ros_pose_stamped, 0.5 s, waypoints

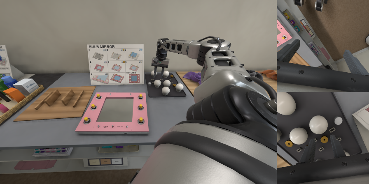R 401 -614 89, -1 1 -100, 92 40 0, 37. L 292 200 396, 0 0 -100, 0 100 0, 110. Base. Head -48 39. Camera 98 -63 427, 52 -57 -63, -74 -68 0
right_pose: {position: {x: 0.4007, y: -0.6140, z: 0.0887}, orientation: {x: -0.549, y: -0.836, z: -0.004, w: 0.007}}
right_gripper: {position: 0.0370}
left_pose: {position: {x: 0.2924, y: 0.1995, z: 0.3959}, orientation: {x: 0.000, y: 1.000, z: 0.000, w: 0.000}}
left_gripper: {position: 0.1100}
base: {forward: 0.0000, left: 0.0000, turn_left: 0.000}
head: {pan: -0.830, tilt: 0.688}

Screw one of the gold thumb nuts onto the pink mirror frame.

right_pose: {position: {x: 0.4098, y: -0.6431, z: 0.0883}, orientation: {x: -0.564, y: -0.826, z: -0.001, w: 0.001}}
left_pose: {position: {x: 0.2922, y: 0.1996, z: 0.3960}, orientation: {x: 0.000, y: 1.000, z: 0.000, w: 0.000}}
